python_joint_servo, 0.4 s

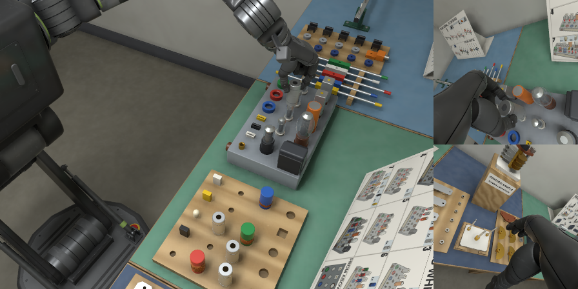R joints 115 75 -91 117 -104 84 -128, 444 -352 248, 0 0 -100, 98 -19 0, 96, tips 15 -12 123, 21 106 124, 4 106 125, -13 107 122, -28 104 102. L joints 116 57 -112 90 67 -83 81, 550 417 191, 0 0 -100, -67 -74 0, 13, tips 16 -26 124, 15 -64 126, 7 -45 63, -10 -43 56, -22 -42 51. Torso joints 307. Base. Camera 773 -259 807, -35 54 -77, 84 54 -1
right.servo_j([2.005, 1.304, -1.582, 2.034, -1.819, 1.465, -2.225])
right.gripper.move(0.096)
right.move_thumb(0.015, -0.012, 0.123)
right.move_index(0.021, 0.106, 0.124)
right.move_middle(0.004, 0.106, 0.125)
right.move_ring(-0.013, 0.107, 0.122)
right.move_little(-0.028, 0.104, 0.102)
left.servo_j([2.032, 0.994, -1.948, 1.572, 1.168, -1.441, 1.410])
left.gripper.move(0.013)
left.move_thumb(0.016, -0.026, 0.124)
left.move_index(0.015, -0.064, 0.126)
left.move_middle(0.007, -0.045, 0.063)
left.move_ring(-0.010, -0.043, 0.056)
left.move_little(-0.022, -0.042, 0.051)
torso.move(0.307)
base.move(0.000, 0.000, 0.000)

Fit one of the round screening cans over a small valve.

right.servo_j([2.000, 1.306, -1.586, 2.035, -1.823, 1.460, -2.224])
left.servo_j([2.040, 1.118, -1.960, 1.479, 1.145, -1.389, 1.275])
left.gripper.move(0.000)
left.move_thumb(0.017, -0.038, 0.121)
left.move_index(0.016, -0.053, 0.123)
left.move_little(-0.021, -0.041, 0.051)
torso.move(0.308)
